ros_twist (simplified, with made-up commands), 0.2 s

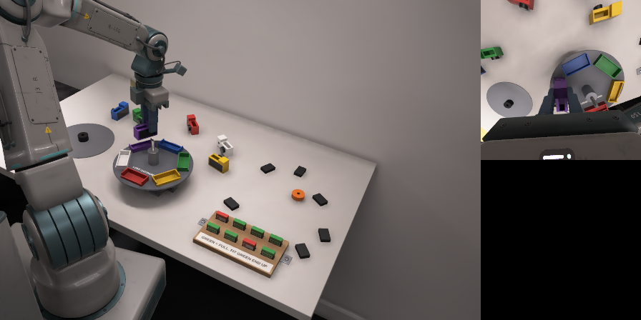R 510 49 135, -3 3 -100, -59 -81 -1, 23. Camera -363 -355 759, 78 14 -61, 23 -97 8

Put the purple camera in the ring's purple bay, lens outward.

twist: {linear: {x: -0.011, y: 0.040, z: -0.037}, angular: {x: 0.00, y: 0.04, z: -0.42}}
gripper: {position: 0.014}
